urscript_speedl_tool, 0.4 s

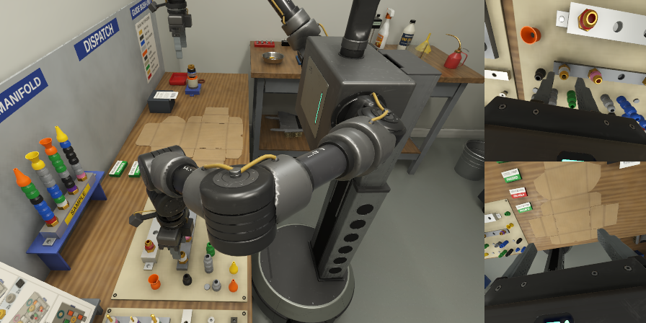R -214 331 1016, 0 100 0, -4 0 100, 110. L -156 650 403, 0 100 0, 10 0 99, 39. Base. Camera 726, 1 65 76, 100 -2 0

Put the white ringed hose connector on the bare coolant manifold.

speedl(in_tool([0.000, 0.000, 0.000, 0.00, 0.00, 0.00]), a=5) # right
rq_move(0) # right
speedl(in_tool([-0.001, -0.002, 0.000, 0.01, 0.01, -0.04]), a=5) # left
rq_move(166) # left
set_base([0.000, 0.000, 0.000])
